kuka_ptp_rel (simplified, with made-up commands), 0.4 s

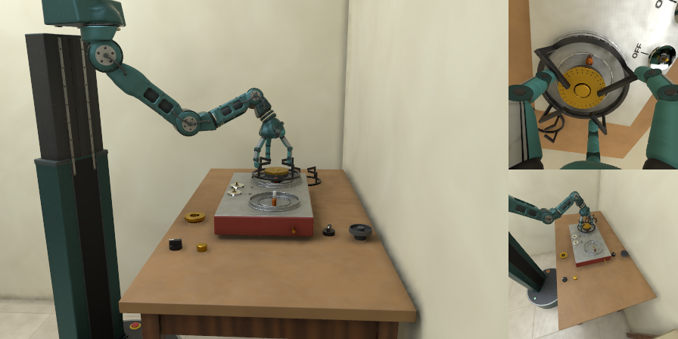R joints -48 42 72 -25 -82 -143, 489 388 157, 0 -1 -100, -99 -14 0, 120, tips 0 -67 154, 64 37 152, -57 33 155. Torso joints 760. Base. Camera 1165 -1065 527, -45 86 -24, 89 46 -1

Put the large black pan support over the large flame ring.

PTP_REL {A1 0.19, A2 -0.40, A3 -0.50, A4 0.17, A5 1.00, A6 0.32}
GRIP(105.8)
